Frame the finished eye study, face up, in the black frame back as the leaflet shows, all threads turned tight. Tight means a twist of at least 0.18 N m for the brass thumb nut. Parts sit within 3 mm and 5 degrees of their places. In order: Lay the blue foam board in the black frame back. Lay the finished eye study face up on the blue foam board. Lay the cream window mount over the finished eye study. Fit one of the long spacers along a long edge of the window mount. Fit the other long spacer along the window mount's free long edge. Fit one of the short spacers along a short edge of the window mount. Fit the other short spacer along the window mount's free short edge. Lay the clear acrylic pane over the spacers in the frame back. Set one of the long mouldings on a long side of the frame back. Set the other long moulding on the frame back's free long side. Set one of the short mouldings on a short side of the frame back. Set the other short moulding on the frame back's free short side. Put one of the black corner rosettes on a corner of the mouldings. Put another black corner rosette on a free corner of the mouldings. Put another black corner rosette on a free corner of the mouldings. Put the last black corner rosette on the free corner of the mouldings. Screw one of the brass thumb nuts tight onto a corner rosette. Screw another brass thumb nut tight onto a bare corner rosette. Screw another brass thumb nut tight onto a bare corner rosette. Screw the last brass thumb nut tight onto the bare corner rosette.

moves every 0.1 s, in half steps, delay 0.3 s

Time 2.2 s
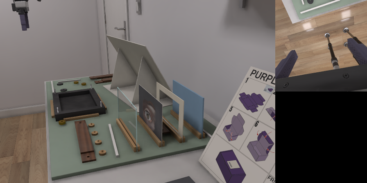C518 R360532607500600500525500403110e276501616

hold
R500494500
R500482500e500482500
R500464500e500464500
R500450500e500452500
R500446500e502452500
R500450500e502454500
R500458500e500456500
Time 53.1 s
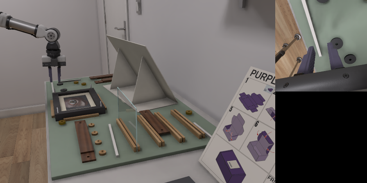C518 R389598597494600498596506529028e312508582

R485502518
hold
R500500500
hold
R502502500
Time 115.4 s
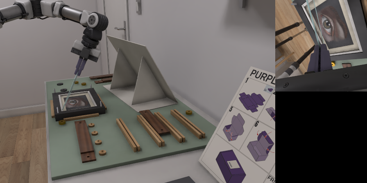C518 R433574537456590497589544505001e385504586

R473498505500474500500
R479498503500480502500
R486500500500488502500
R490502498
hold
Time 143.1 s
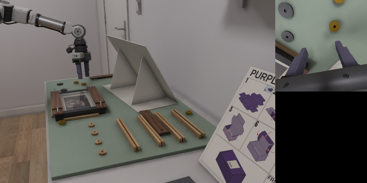C518 R427596605503599489531510595060e340509600

R534504585506460503500
R534506585508460503500
R532506585508462503500
R534506585508462503500
R533506583506462503500
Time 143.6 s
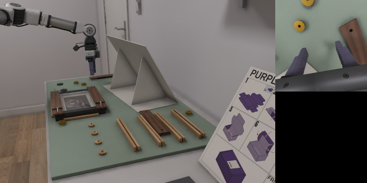C518 R435597627501600494495506600060e353512599

R527504566506470501500
R517504543504480501500
R508500524504490501500
hold
R502500502
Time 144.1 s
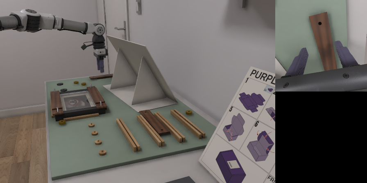C518 R443599646499600499466501594060e372520594

hold
hold
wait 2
R500514498500504500500
R500528498500506500500
R500538498500506500500
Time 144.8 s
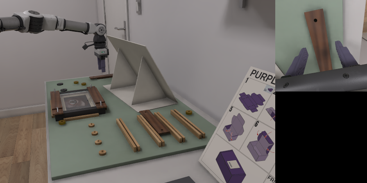C518 R443599648499600500463500593060e376522593

R502536498500504498500
R500532498
R500522500
R500512500
hold
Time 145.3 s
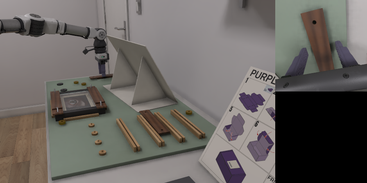C518 R444607647500600500467500594060e376525592

hold
R500500502500500500460
R500500502500500500460
R500500500500500500460
hold
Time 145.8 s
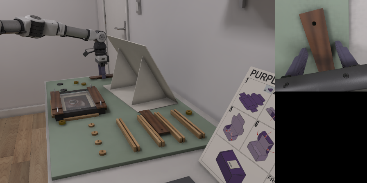C518 R444609647500600500467500594060e376527592

R500500500500500500460
R500500500500500500460
hold
hold
hold
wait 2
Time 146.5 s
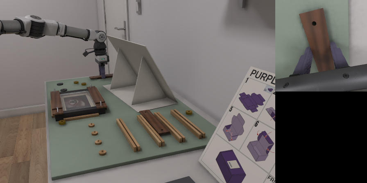C518 R444609648500600500467500594039e377527592

hold
hold
hold
R502500500
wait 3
R500484500
R499466496
R491454482
R478456462
R464466435
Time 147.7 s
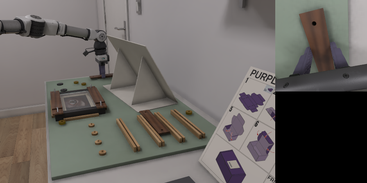C518 R444607648500600500467500594039e377527592

R454476411498502500500
R447484396
R445486391
R447486392498502502500
R450486390
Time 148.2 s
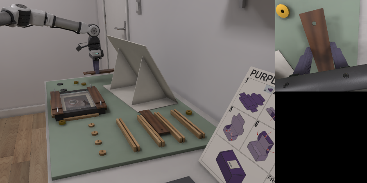C518 R436598633500600500467500595039e360514598

R452486390
R452486390498502500500
R451486392
R451486392
R453486395e467472490
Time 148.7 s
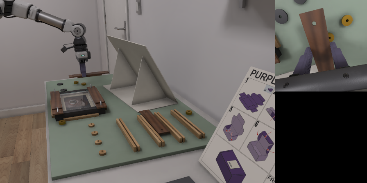C518 R423594605500600500469500595039e342501598

R456486401500502500500e462502498
R466490425e471514501
R478494452e484508501
R492496478
R497498491
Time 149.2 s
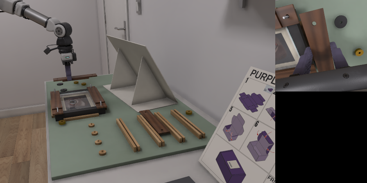C518 R412590579501600500470500595039e332494596

hold
hold
R503506492
R505510481
R509516469
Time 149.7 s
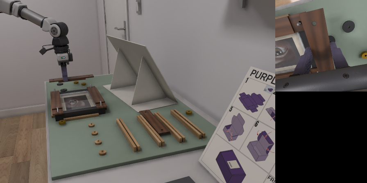C518 R410590575500600500470500595039e330495596

R512518464
R512518466
R507514473
R504514487
R501514494498498500500
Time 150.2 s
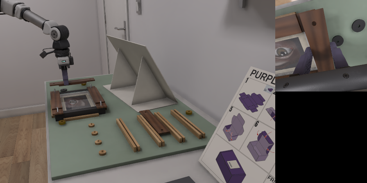C518 R412593568500600500470500595039e334496597

R500516500
R500514500500500500500
hold
R500502500
hold
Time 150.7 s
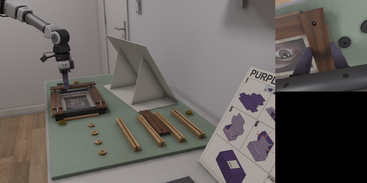C518 R412597566501600499469501595039e337499598

hold
R500506500
R500514500
R500518500
R502514500
R500508500
R500504500
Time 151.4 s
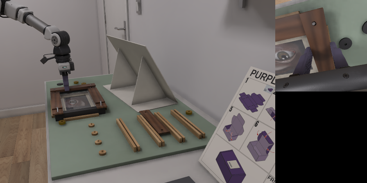C518 R412599566500600500470500595039e338500598

hold
hold
R500502500500500500513
hold
hold
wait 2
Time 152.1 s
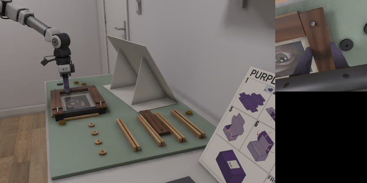C518 R412601566500600500470500595039e339501599

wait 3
R500484500
R502468498
R512460488500506500500
R527462472500512500460
R549474452498520498460
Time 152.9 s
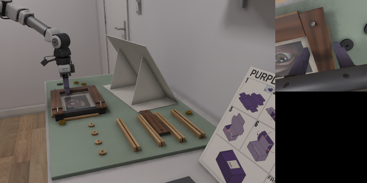C518 R412600566500600500470501595052e339501598

R566486436499526496460
R576494424499532496500
R581498418499536496500
R581500416499536496462
R581500416499536494500
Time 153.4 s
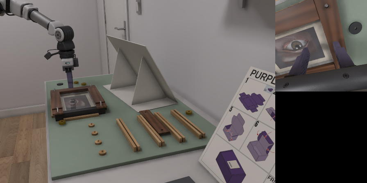C518 R421592557502600499482501598052e348498597

R581500416499534494500
R583500417499534494500
R583500417499536494500
R583498417501536494500
R581498416501534494500
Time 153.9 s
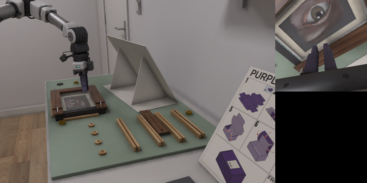C518 R442592536505600497514502599012e374503592

R581500416501534494500
R581500416501536492500
R581500416501536492500
R583500417501534492500
R583498419501534494500
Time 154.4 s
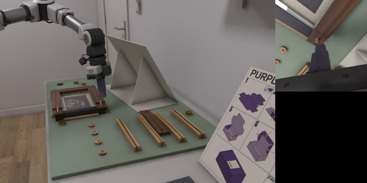C518 R463592515508600496543500590000e398508578

R583498417501534492500
R581498416501534492500
R581500416501536492500
R583500419501536492500
R583500419504534490500
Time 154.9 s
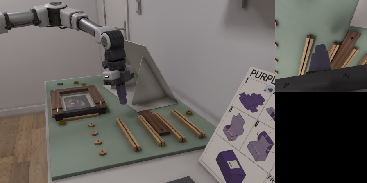C518 R484592493512599494569496572000e415513558

R583498419504534490500
R581498420503534492500
R575498428503530492500
R556500445503522492500
R537498464501514494500
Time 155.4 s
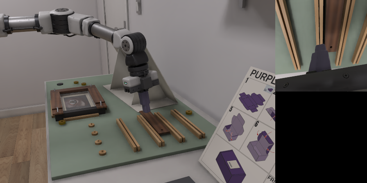C518 R505592472515599492588490547000e427519532

R519498485
R509498495500502498500
hold
hold
R500514500
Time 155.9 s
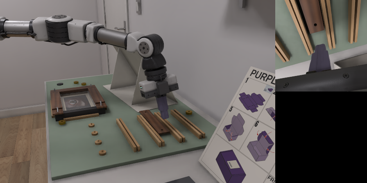C518 R518592460517598491594486531000e430523509

R502528500
R500546500
R500554500
R500554502
R500546500
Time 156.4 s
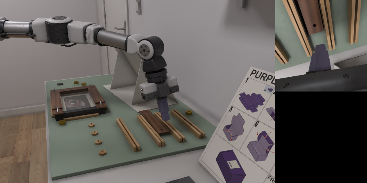C518 R518595460518598491594486531000e430525508

R500534500
R500526500
R499514508
R496504513
R495500519
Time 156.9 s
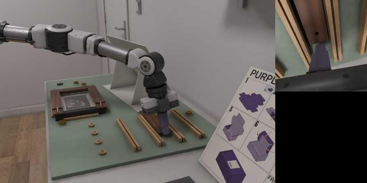C518 R518607460518598491594486531000e429531505

R492500521
R494500523
R494498521
R493500519
R493500517
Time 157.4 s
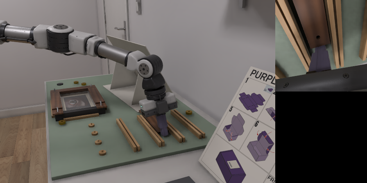C518 R517609463518598491594486531000e429532510

R496500510
hold
hold
hold
hold
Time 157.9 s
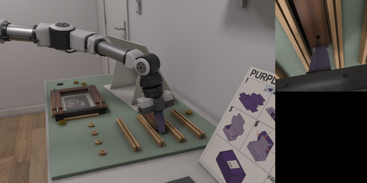C518 R515609468518598491594485531000e429531516

R501490496
R503478492
R503462492
R500454500500500500540
R492454521506500503540
R486466546511500508540
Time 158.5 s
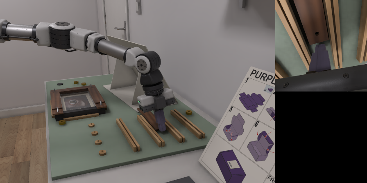C518 R516606467518598491594486531000e429530516

R477484575518500515540
R471498597523498518540
R466504604527498521534
R466506606527498521500
R469506598525498520500
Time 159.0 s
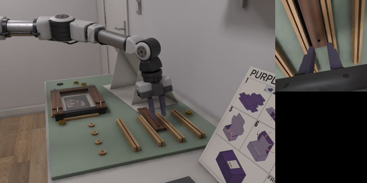C518 R512598477511599500595489530033e429524521

R472504591523500518500
R479502565518500513500
R487500542513500508500
R493500519
hold
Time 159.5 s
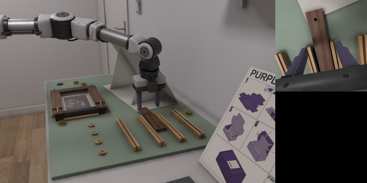C518 R505599502494598521596499529060e428522526

hold
hold
R502514500500500502500
R502528502
R499538504
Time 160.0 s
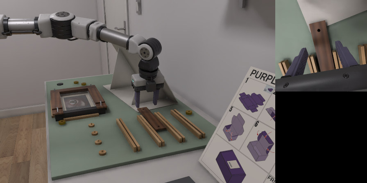C518 R503599506492596525596500529060e428522528

R500536502
R500530500
R500524500
R500514500
hold
